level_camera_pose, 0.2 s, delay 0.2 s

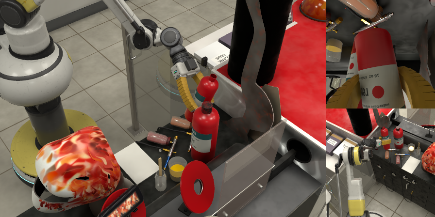R 117 917 908, 39 55 -74, 79 22 57, 54. Camera 1050, -1 71 70, 100 2 0
R529729477539555426579522557054

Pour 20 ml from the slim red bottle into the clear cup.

R507726468521563425578535552044
